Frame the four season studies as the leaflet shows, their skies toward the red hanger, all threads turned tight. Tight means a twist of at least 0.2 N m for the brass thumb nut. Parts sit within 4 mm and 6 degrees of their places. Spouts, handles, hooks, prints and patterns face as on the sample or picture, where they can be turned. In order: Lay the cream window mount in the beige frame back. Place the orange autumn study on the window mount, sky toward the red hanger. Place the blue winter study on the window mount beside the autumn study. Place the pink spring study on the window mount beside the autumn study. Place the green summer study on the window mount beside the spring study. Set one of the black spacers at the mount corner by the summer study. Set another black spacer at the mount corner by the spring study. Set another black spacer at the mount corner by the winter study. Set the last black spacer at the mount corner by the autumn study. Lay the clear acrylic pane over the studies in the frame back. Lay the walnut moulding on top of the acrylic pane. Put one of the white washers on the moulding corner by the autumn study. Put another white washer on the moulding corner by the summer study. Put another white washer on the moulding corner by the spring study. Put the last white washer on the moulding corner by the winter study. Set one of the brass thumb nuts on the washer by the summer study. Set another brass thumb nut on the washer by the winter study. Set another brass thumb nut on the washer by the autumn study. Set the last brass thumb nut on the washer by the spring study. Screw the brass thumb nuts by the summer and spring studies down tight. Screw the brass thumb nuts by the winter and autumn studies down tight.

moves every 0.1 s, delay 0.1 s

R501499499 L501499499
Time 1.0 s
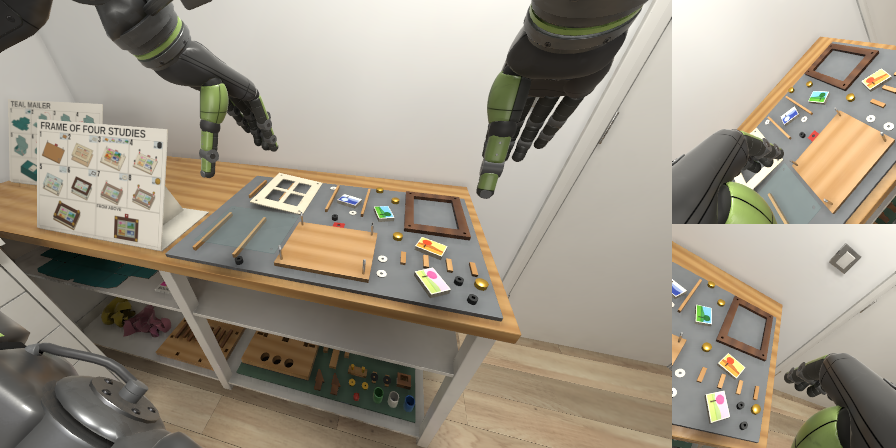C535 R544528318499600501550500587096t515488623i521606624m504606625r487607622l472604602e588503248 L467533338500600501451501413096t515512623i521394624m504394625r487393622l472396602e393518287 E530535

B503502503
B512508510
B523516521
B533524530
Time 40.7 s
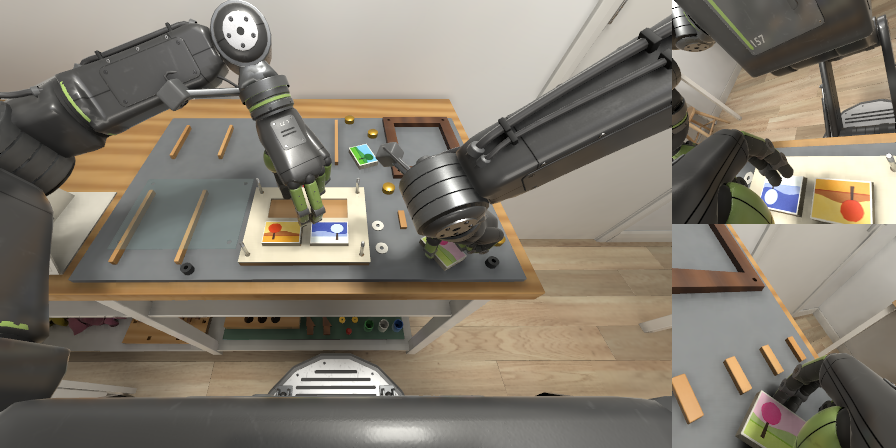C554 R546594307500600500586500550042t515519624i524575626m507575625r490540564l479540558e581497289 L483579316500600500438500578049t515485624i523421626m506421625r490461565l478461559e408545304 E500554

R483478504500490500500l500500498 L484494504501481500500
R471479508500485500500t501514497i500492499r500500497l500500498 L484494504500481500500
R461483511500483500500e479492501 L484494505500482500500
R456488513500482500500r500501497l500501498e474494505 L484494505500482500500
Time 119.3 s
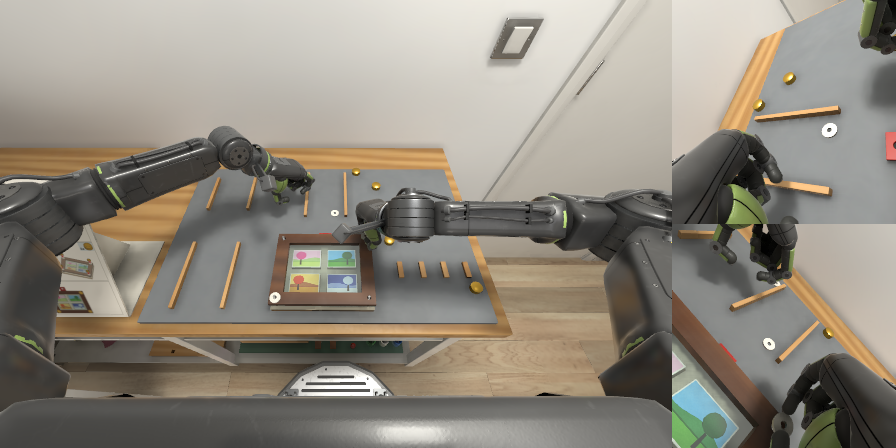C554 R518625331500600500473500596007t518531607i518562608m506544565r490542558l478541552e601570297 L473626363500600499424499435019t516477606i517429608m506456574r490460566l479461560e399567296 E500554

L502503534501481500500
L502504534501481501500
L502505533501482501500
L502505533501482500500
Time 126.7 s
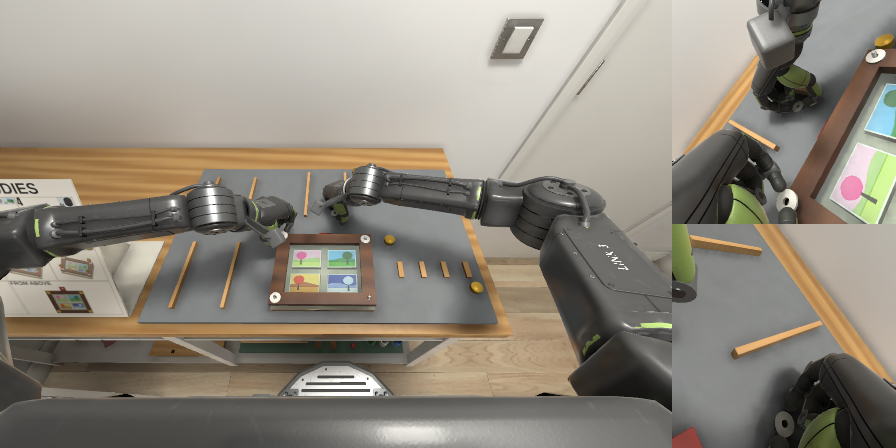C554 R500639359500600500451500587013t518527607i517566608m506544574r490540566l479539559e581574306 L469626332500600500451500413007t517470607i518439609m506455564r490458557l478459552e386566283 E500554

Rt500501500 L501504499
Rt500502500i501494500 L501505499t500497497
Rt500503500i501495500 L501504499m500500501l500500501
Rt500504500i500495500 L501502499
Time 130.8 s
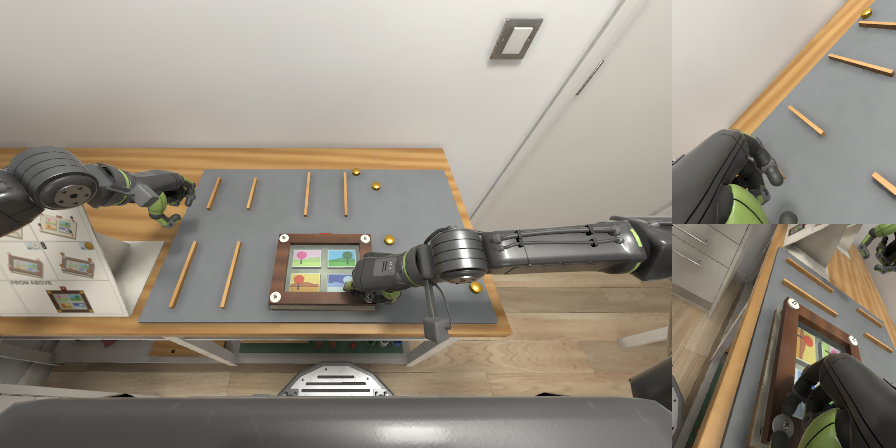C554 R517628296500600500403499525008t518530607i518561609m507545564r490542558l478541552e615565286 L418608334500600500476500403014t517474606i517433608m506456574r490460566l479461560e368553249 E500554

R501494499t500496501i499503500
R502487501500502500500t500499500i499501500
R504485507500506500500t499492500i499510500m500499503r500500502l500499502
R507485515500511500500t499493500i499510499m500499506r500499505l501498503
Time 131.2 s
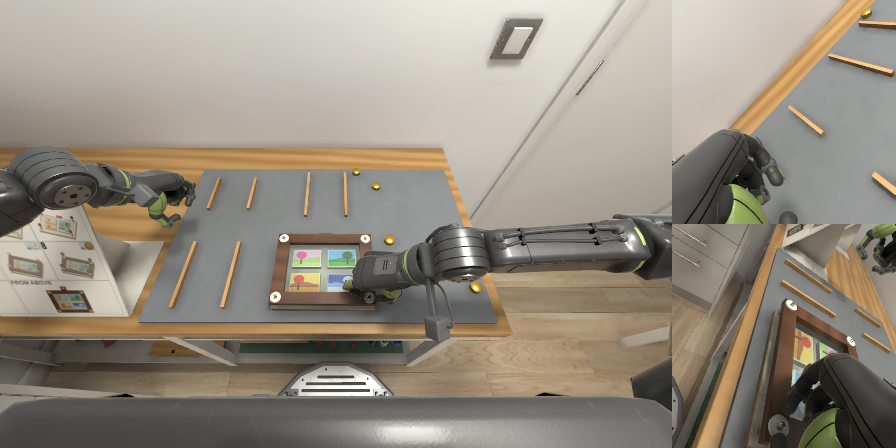C554 R517627297499600500403499526011t518528608i518563609m507545564r490542558l478541552e616563286 L418608334500600500476500403014t517474606i517433608m506456574r490460566l479461560e368553249 E500554

R511488523500515500500m500499507r500499504l501498504
R513490528500517500500t500498499m500500506r499500504l501498503
R514492531500518500500t500500499m500500504r500500502l500499503
R514494532500518499500r500500502
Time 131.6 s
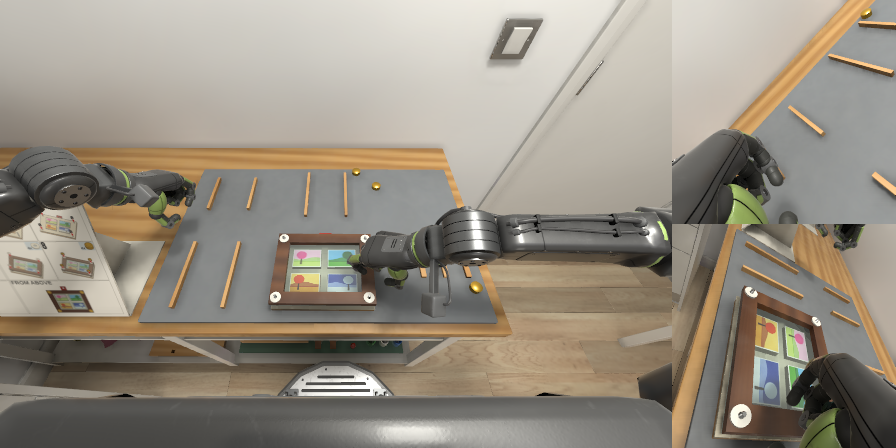C554 R521621306499600500411499545022t517521607i517573608m507543572r490541562l479539556e618561283 L418608334500600500476500403014t517474606i517433608m506456574r490460566l479461560e368553249 E500554

R514495532500518499500r500500502l500500502
R514496531501517500500m500500501e499496501
R514497531501517500500r500499501l500500501
R514498531500518500500r500499501l500501501
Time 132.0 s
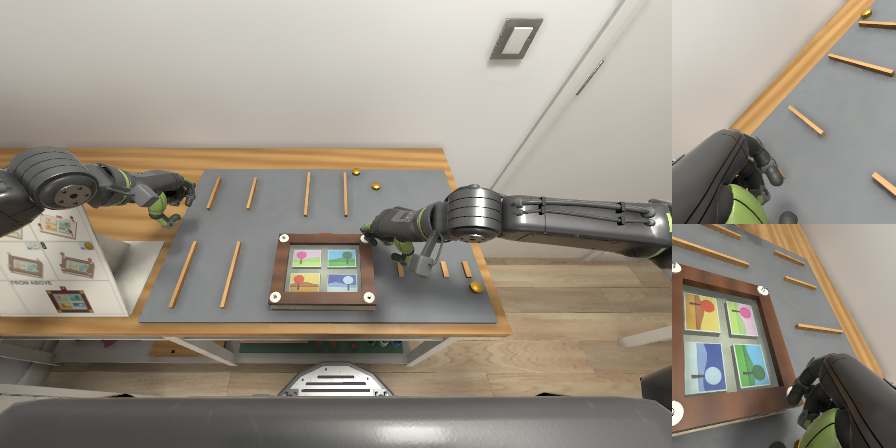C554 R527619320500600500426500567022t517521607i517573608m507543574r490541565l479538558e618560283 L418608334500600500476500403014t517474606i517433608m506456574r490460566l479461560e368553249 E500554

R513500529500517499500
R512502526501515499500
R509503520501512500500
R507504513500508500500
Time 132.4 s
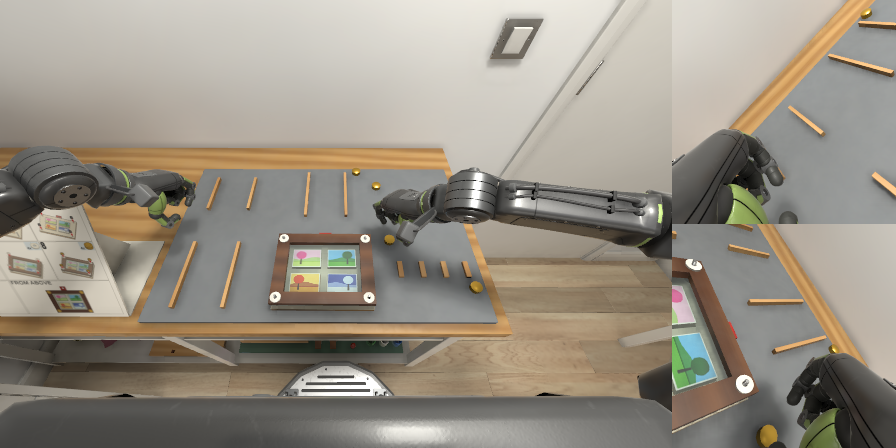C554 R532619331500600500443500582022t517521607i517573608m506543574r490540566l478539559e617560285 L418608334500600500476500403014t517474606i517433608m506456574r490460566l479461560e368553249 E500554

R504502506500504500500
hold
hold
hold
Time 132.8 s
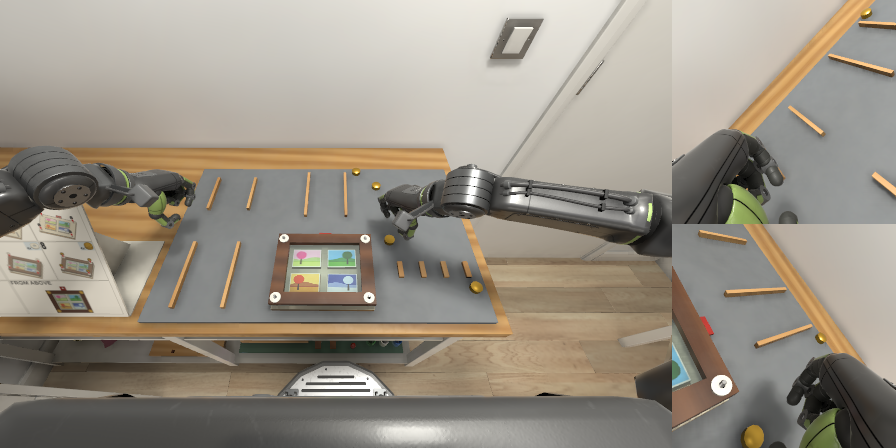C554 R534620337500600500451500587022t517521607i517573608m506543574r490540566l478539559e616561285 L418608334500600500476500403014t517474606i517433608m506456574r490460566l479461560e368553248 E500554

Rt500499501i500501502m500500501
Rt501495508i500507510m499501511
Rt501484516i501520517m498514535
Rt499473516i505528514m499537547
Rt498473508i507521506m501558538
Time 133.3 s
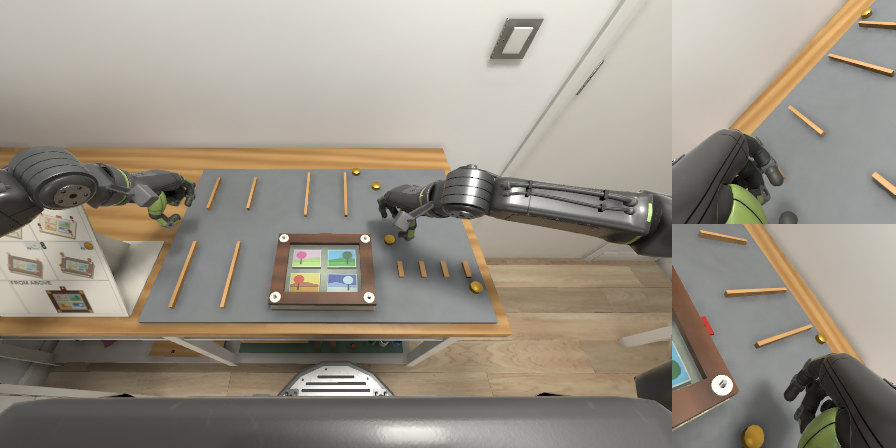C554 R534620337500600500451500587041t518512619i516588623m505548598r490540566l478539559e616561285 L418608334500600500476500403014t517474606i517433608m506456574r490460566l479461560e368553248 E500554

Rt498482501m502545517
Rt499492498i503504499m501528502
Rt499497499m500512499
hold
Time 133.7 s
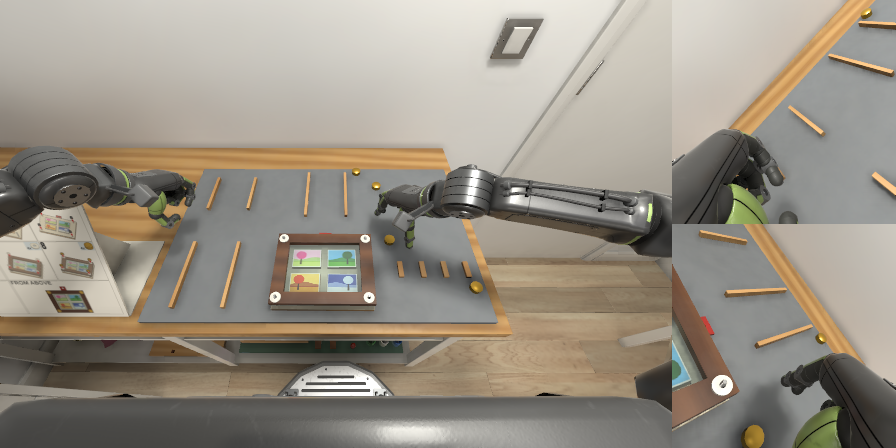C554 R534620337500600500451500587096t516489623i523602626m506601625r490540566l478539559e616561285 L418608334500600500476500403014t517474606i517433608m506456574r490460566l479461560e368553248 E500554

hold
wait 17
R500501499t500510502i500494501m500494500
R500503499t500518502i500488501m500488500
R501504499i500488500m500488500
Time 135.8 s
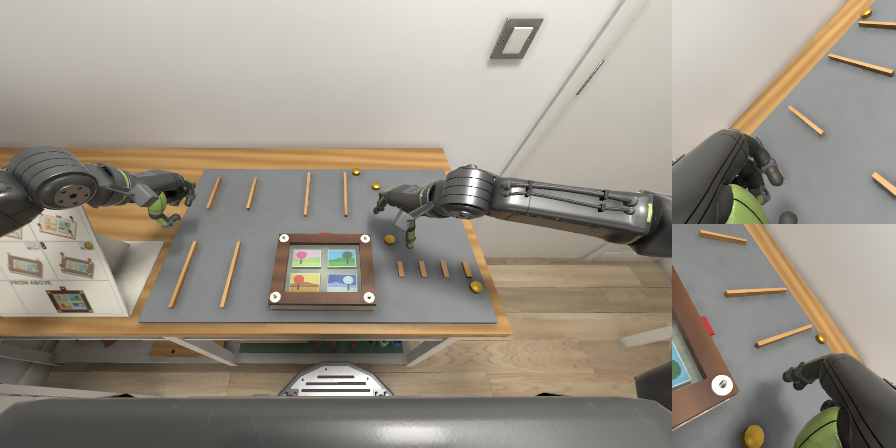C554 R534620337500600500451500587096t515490623i523604625m506605625r490540566l478539559e616561285 L418608334500600500476500403014t517474606i517433608m506456574r490460566l479461560e368553248 E500554

R501503499t500512500m500488500
R501503499t500510499i501492499m500488500
R501503499t500513500i500487500m500488500
R501503499t500513500i500487500m500488500
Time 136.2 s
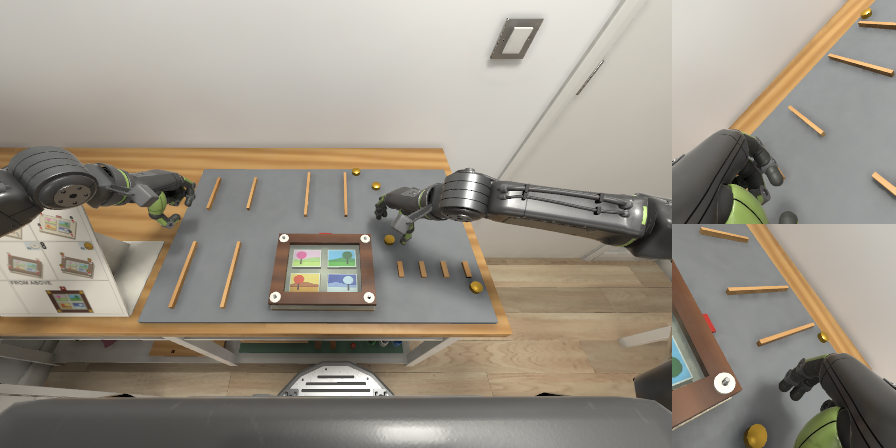C554 R534622337500600500451500587067t515508624i523591625m506589625r490540566l478539559e616562285 L418608334500600500476500403014t517474606i517433608m506456574r490460566l479461560e368553248 E500554

R501503499i500488500m500488500
R501503499t500502500i500495500m500495500
R501503499t500502500i500495500m500495500
R500503499t500500499i500499500m500499500
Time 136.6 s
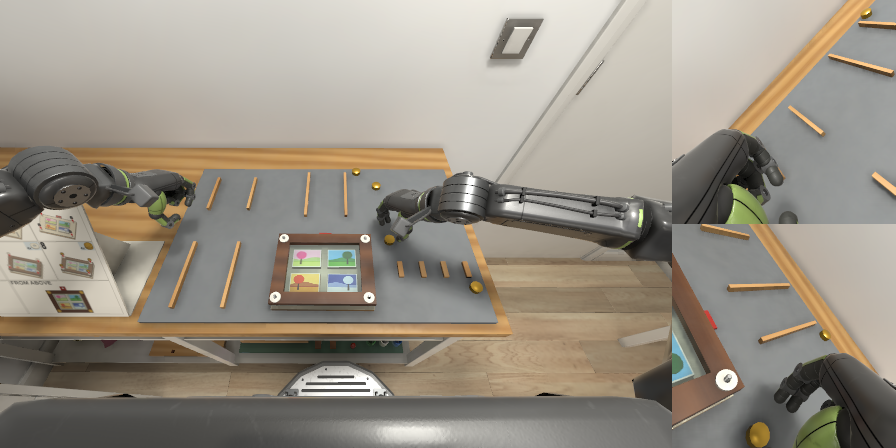C554 R534624337500600500451500587040t515520625i524576625m506575625r490540566l478539559e616563285 L418608334500600500476500403014t517474606i517433608m506456574r490460566l479461560e368553248 E500554

R500503499t500505499i500497500m500496499r500500499l500500499
R501503499t500502500i500499500m500499500r500501500l501500500
R501503499t500506499i500497499m500497499r500500499l501500499
R501503499t500501500i500499500m500499500r500500501l500500501
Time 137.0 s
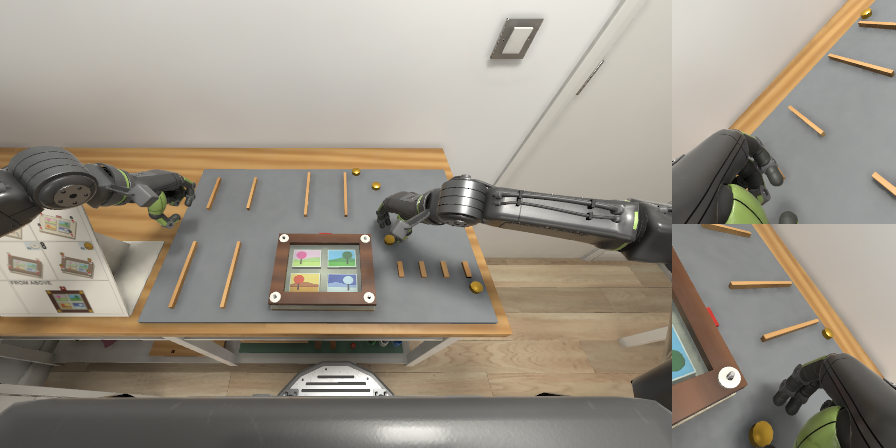C554 R534626336500600500451500587035t515523624i524573625m506573625r490540565l479539559e616564285 L418608334500600500476500403014t517474606i517433608m506456574r490460566l479461560e368553248 E500554

R500503499t500498500m500500501
R501503499t500496501m500501501
R501503499
R501503499
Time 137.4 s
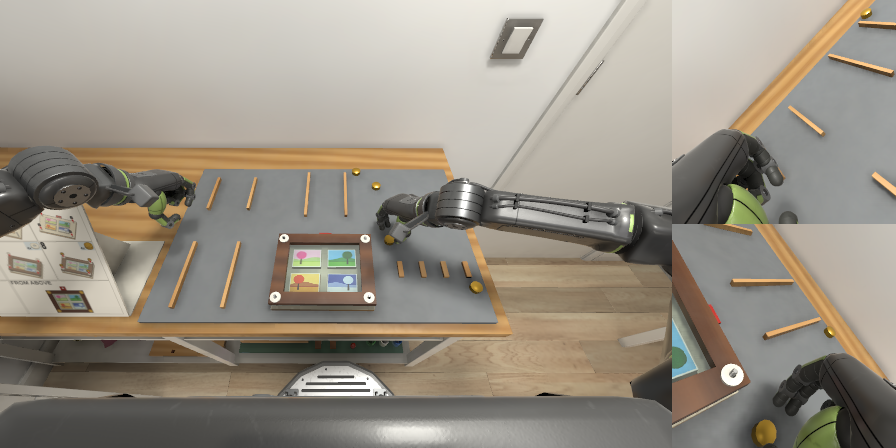C554 R534627336500600500451500587035t515523624i524572625m506572626r490540566l478539560e616565285 L418608334500600500476500403014t517474606i517433608m506456574r490460566l479461560e368553248 E500554

R501503499500500499500
R501504499
R500504499
R500505499
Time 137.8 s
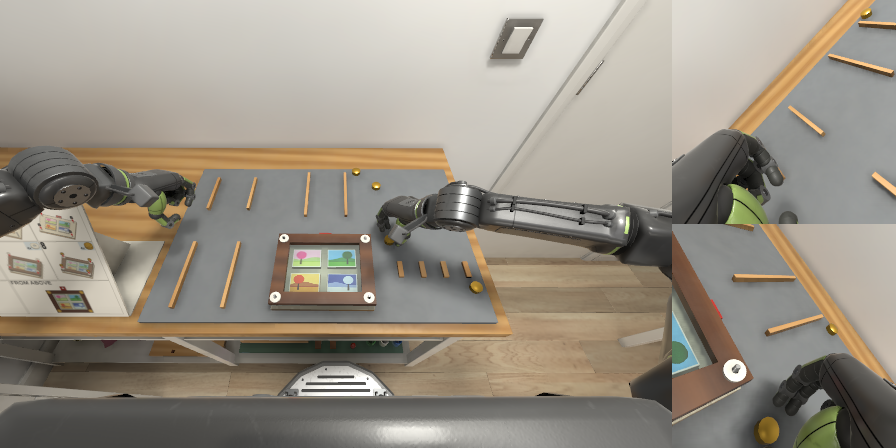C554 R535629336501600500451501587036t515521624i524572625m506573626r490540566l478539560e615566285 L418608334500600500476500403014t517474606i517433608m506456574r490460566l479461560e368553248 E500554

R501507499e499501501
R501509499e499501501
R500509499t500506500i500496500m500495500
R500506499
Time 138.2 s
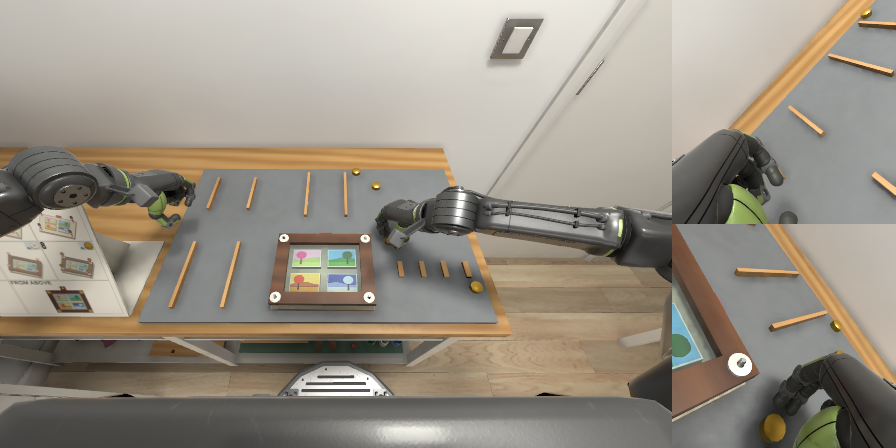C554 R535633336501600500451501587036t515521624i524572625m506573626r490540566l478539560e615567285 L418608334500600500476500403014t517474606i517433608m506456574r490460566l479461560e368553248 E500554

R501503499i500496500m500495500
Rt500505500i500496500m500494500
Rt500504500i500496500m500495500
Rt500504500i500496500m500494500
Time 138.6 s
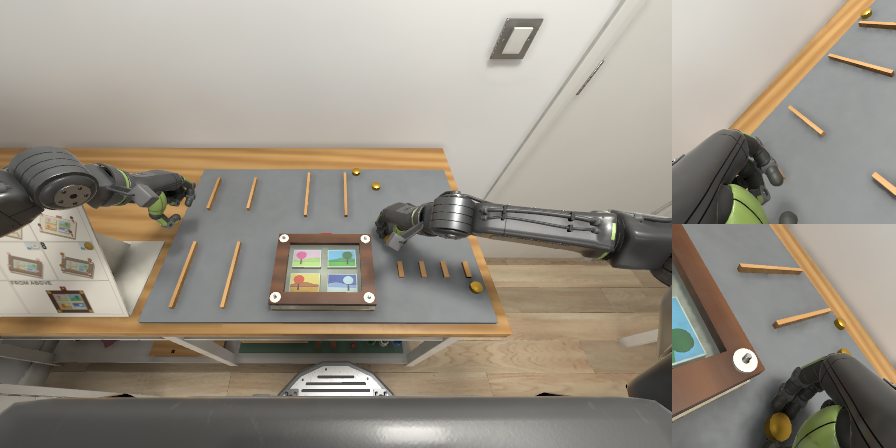C554 R535635336501600500451501587025t515527624i524568625m506567626r490540566l478539560e615568285 L418608334500600500476500403014t517474606i517433608m506456574r490460566l479461560e368553248 E500554

Rt500499500i500496500m500499499
Ri500495500
Rt500502499i500499500m500498499
Rt500509498i500499499m500495499r500500499l501500499
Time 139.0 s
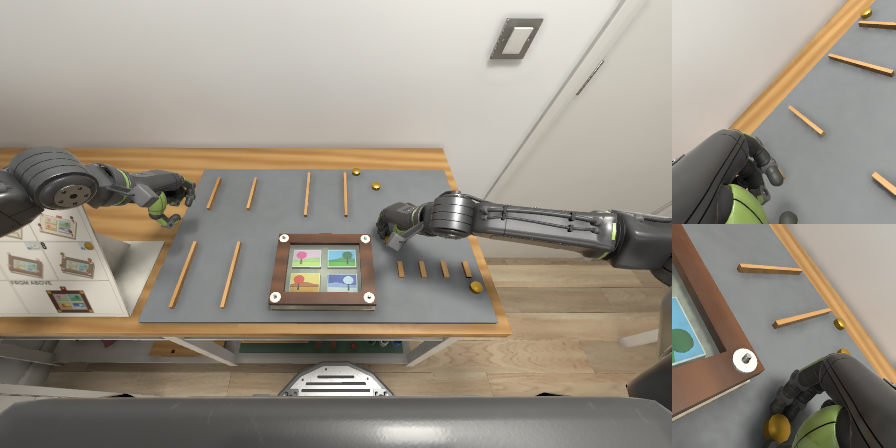C554 R535635336501600500451501587022t515527625i524563625m506565626r490540566l478539560e615568285 L418608334500600500476500403014t517474606i517433608m506456574r490460566l479461560e368553248 E500554

R500498499t501514497i499498499m500493498r500500497l501500497
R499490499500499500500i499497499
R497481499500496501500t501511497i499496499r500500497
R490472496500492501500r500500497l500500498
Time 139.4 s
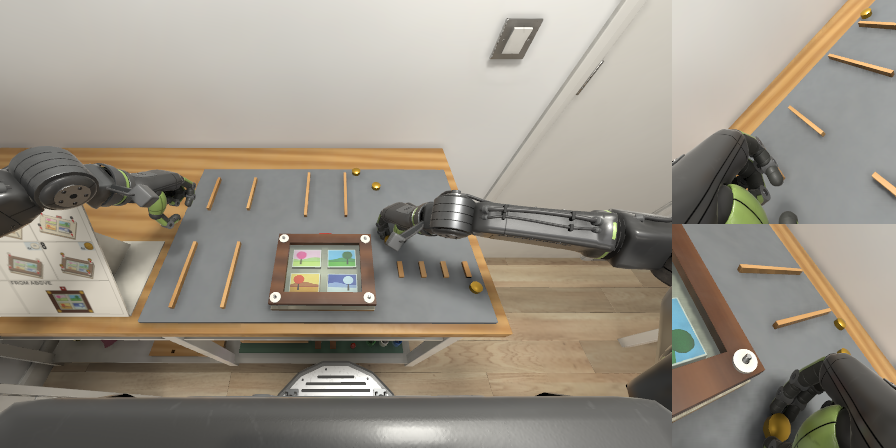C554 R534634336501600499451501587019t515530624i524564625m506564626r490540565l479539558e615567285 L418608334500600500476500403014t517474606i517433608m506456574r490460566l479461560e368553248 E500554

R480466493500488500500t500511497i499495498m500493497r500500497l501500498
R471468490500486500500r500500497l501501498
R467475489500487500500t500513496i499494498m500492497r500500497l500501498
R473490490500489500500t500514496l500500498e487494515
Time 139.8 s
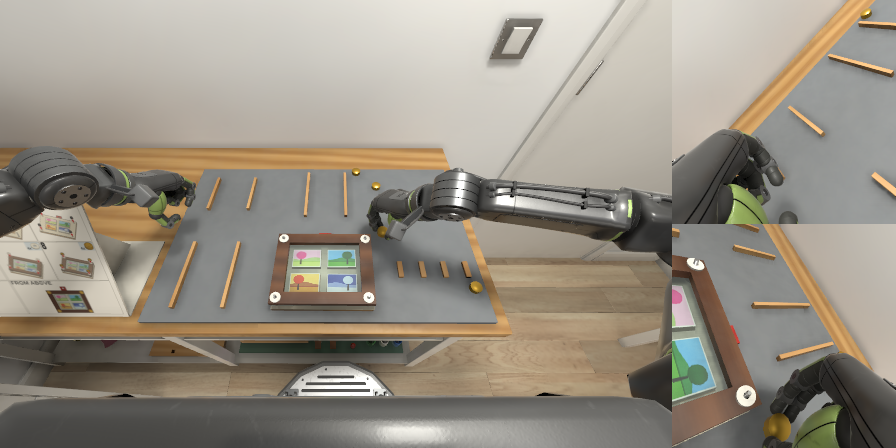C554 R526621334500600500438500578019t516530624i523563625m506564625r490540561l479540555e613562289 L418608334500600500476500403014t517474606i517433608m506456574r490460566l479461560e368553249 E500554

R483502493500492501500m500492497r500501497l500500498
R493505497l500501498
Rl500501498
hold
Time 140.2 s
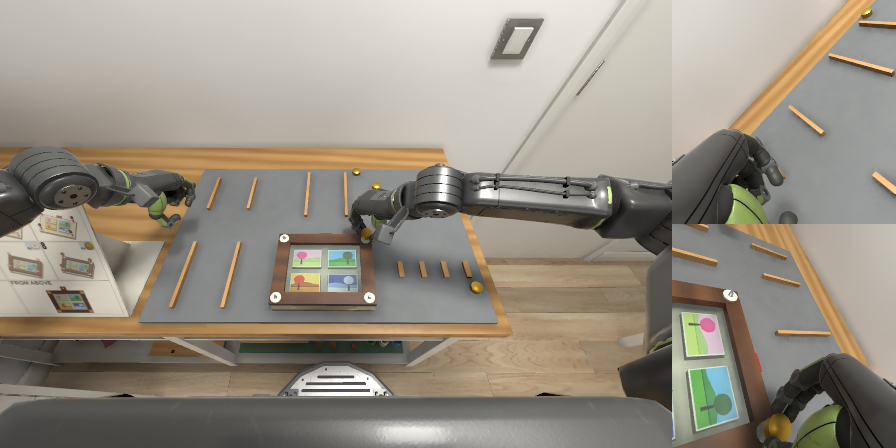C554 R518620331500600500429500570019t515530624i523563625m506564625r491541558l479540552e609561293 L418608334500600500476500403014t517474606i517433608m506456574r490460566l479461560e368553248 E500554

Rr499501499l500501499
hold
R501500499
R500501499r500502499
R500502499
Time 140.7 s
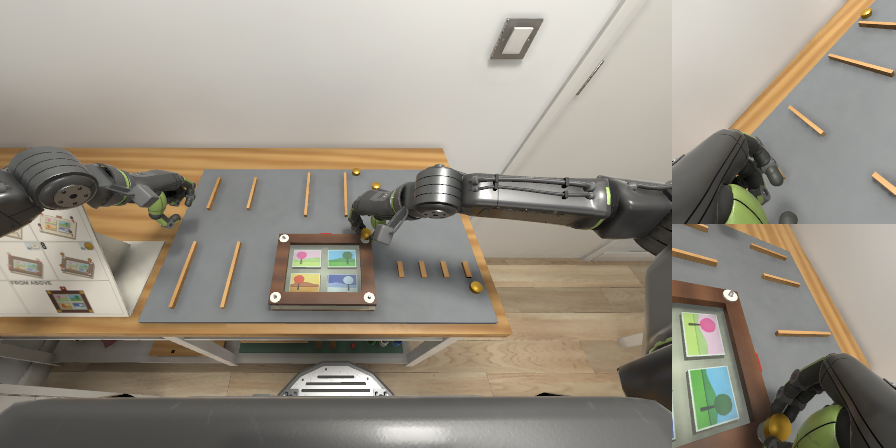C554 R518620331500600500429500570019t515530624i523563625m506564625r490542556l478542551e609561293 L418608334500600500476500403014t517474606i517433608m506456574r490460566l479461560e368553248 E500554

R501502499
R501503499
R501503499
R501503499
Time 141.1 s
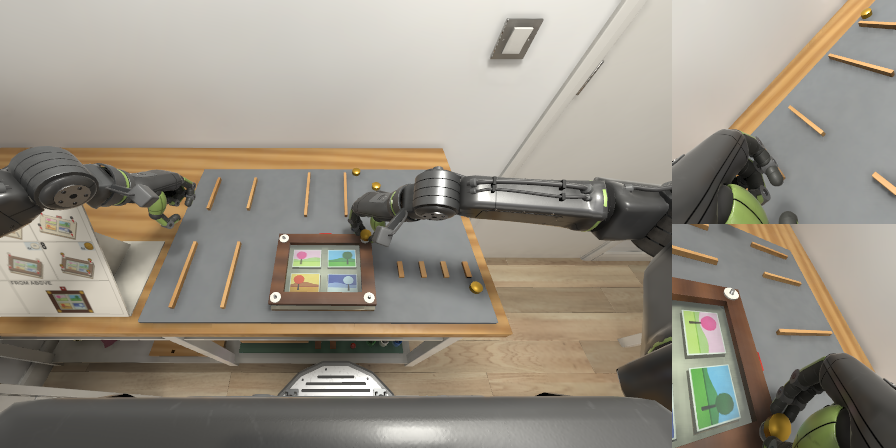C554 R518621331500600500429500570019t515530624i523563625m506564625r490543556l478542551e608562293 L418608334500600500476500403014t517474606i517433608m506456574r490460566l479461560e368553248 E500554

R501503499500501500500
R501501499500508500500
R501500499501515500500
R501500499501519500500t502514496m499491496
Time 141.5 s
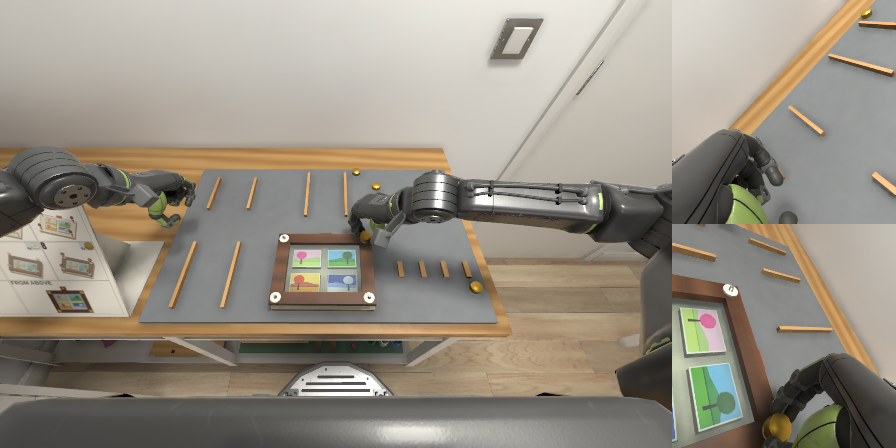C554 R518623331500600499432500574019t515530624i523563625m506564626r490543556l478542551e608563294 L418608334500600500476500403014t517474606i517433608m506456574r490460566l479461560e368553248 E500554

R501500499500520500500
R501500500500520499500
R501500500500520499500e487505509
R501499499500520500500
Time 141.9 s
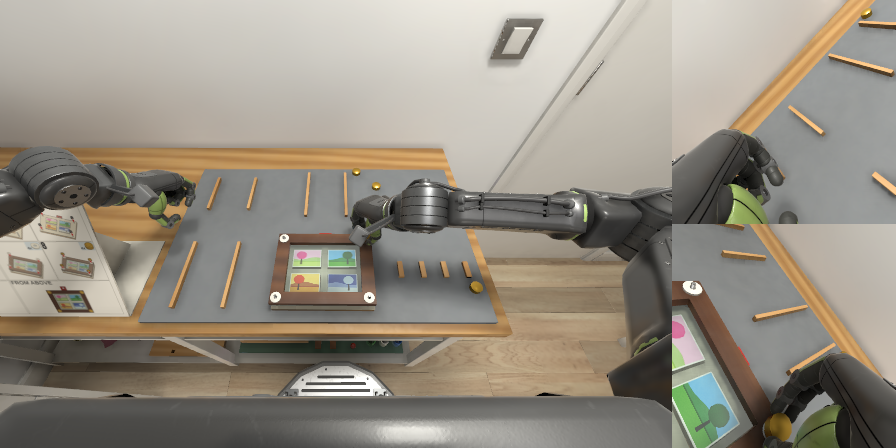C554 R518623331500600500456500590018t515530624i523563625m505564625r490543556l478542551e605567295 L418608334500600500476500403014t517474606i517433608m506456574r490460566l479461560e368553249 E500554

R501499499501520500500t501511497i500496499m500493497
R501500499501520500500t500504499i500499500m500498499
R501499500500518500500t500499500i500501500m500501500
R501493500500511499500t500497500i500503500m500503500
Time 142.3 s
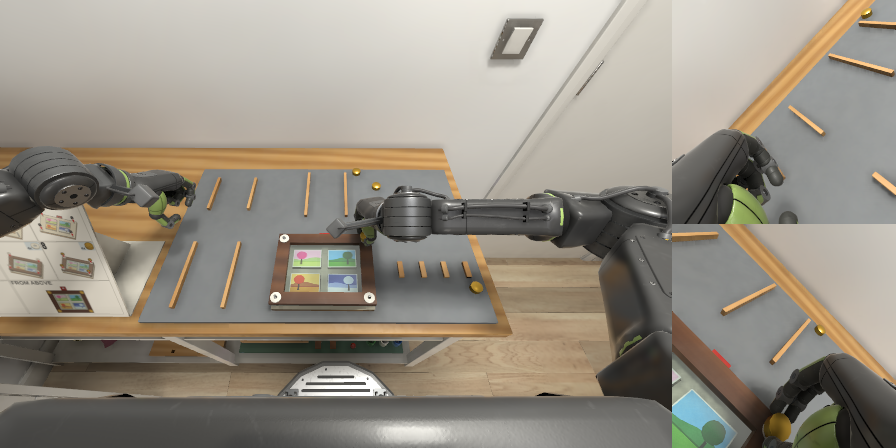C554 R518623331499600500484500599019t515530624i524563625m506564625r490543556l478542551e599570299 L418608334500600500476500403014t517474606i517433608m506456574r490460566l479461560e368553249 E500554

R502487503t500499500i500501500m500501500
R504485514500499500500t500498500i500502500m500502500
R508488527500497500500t500494500i500506500m500506500r500498502l500499502e507486500
R511493539500496500500r500499504l500499503e506487500
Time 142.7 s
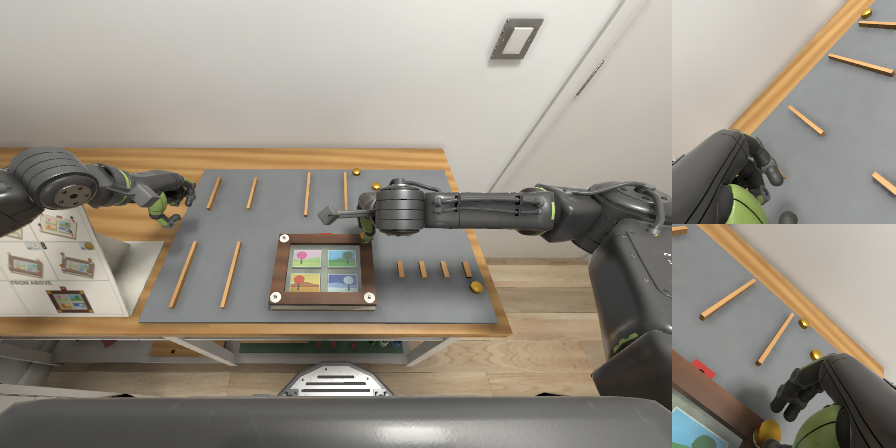C554 R518619334500600500493500600023t515527624i524565625m506566625r490543556l478542551e597569300 L418608334500600500476500403014t517474606i517433608m506456574r490460566l479461560e368553249 E500554

R512499546500495500500r500498507l501498506e503492500
R512504549500494500500m501502500l500499504e500496501
R513505550501495501500i500501500r500500504l500500503
R513508549501495501500r500500502l500500502
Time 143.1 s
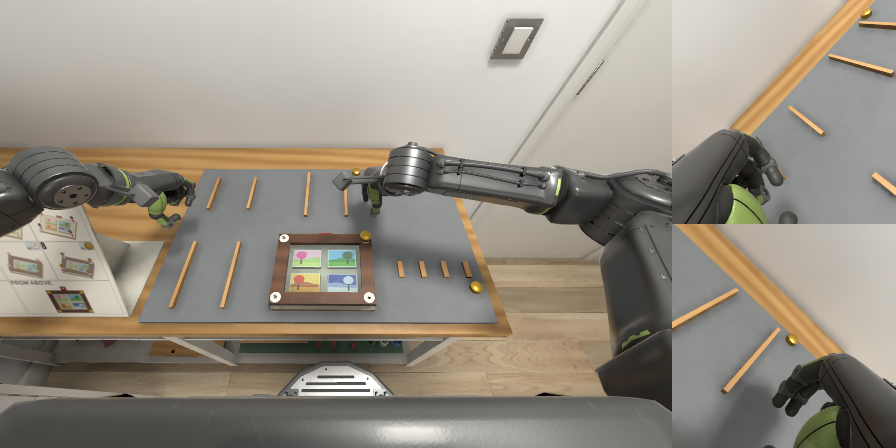C554 R523618353501600499486501599035t515522624i524571625m506572625r490541562l478540556e598565301 L418608334500600500476500403014t517474606i517433608m506456574r490460566l479461560e368553248 E500554

R512510548501495500500r500500502
R511512545501495500500
R510512540501495500500r500500502l500500501
R508512530501496500500r500499501e486501507
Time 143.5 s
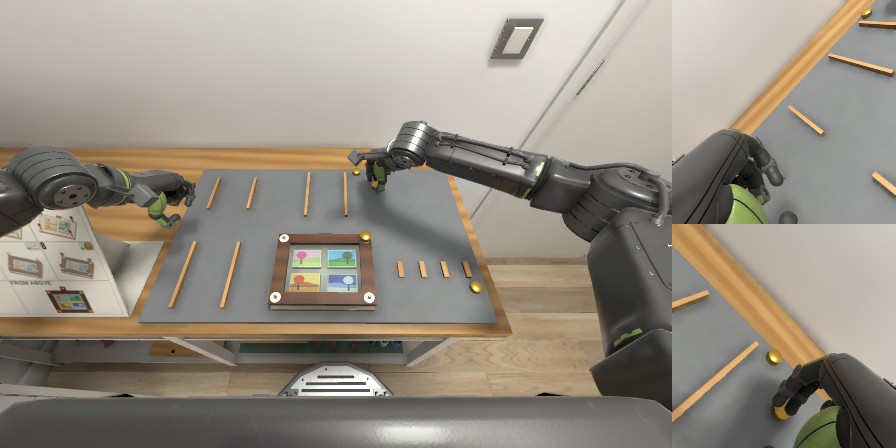C554 R528622374500600499479501598036t515522624i524572625m507572625r490541564l478540558e594566303 L418608334500600500476500403014t517474606i517433608m506456574r490460566l479461560e368553248 E500554

R506510519r500499501e489502505
R503505508l501499501
R501502502
hold
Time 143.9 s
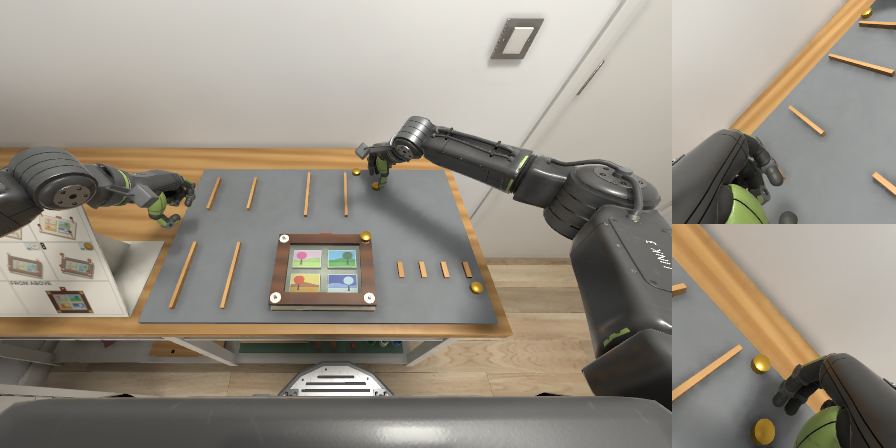C554 R530627383500600500476500597036t515522624i524572625m507572625r490540566l478540559e589567305 L418608334500600500476500403014t517474606i517433608m506456574r490460566l479461560e368553248 E500554

hold
R501508498500499501500
R501516498
R501517499
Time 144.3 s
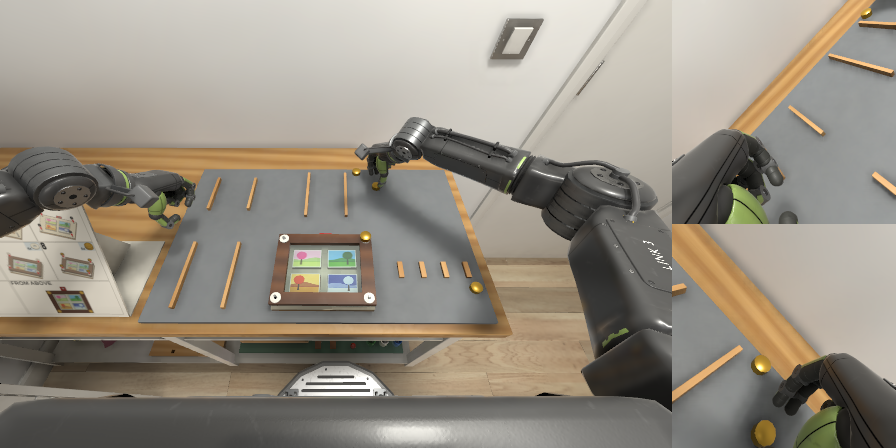C554 R530628383500600500476500597036t515522624i524572625m507572625r490540566l479539559e589568305 L418608334500600500476500403014t517474606i517433608m506456574r490460566l479461560e368553248 E500554

R501513500t500505500i500496500m500495500
R501508499
R501503498m500495500
R501499499t500504500i500496500m500495500
